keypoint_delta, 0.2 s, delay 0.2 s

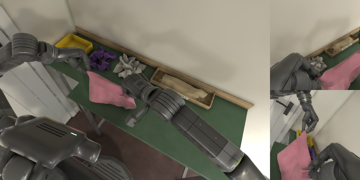R -10 521 314, -21 93 30, -56 -37 74, 0, tips 15 37 125, 24 49 125, 8 51 127, -10 43 56, -22 42 51. L -181 523 415, 37 92 -13, -64 16 -75, 0, tips 15 -38 125, 24 -50 126, 8 -49 126, -10 -43 56, -22 -42 51. Base. Camera 775, 3 85 52, 100 -4 0

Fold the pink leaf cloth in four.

R557484463495495516498493517t501517494i498494498m498491496r500499500l500500500 L549483473508496491515493497t501483494i497507498m497508495r500500500l501501500 B500500500
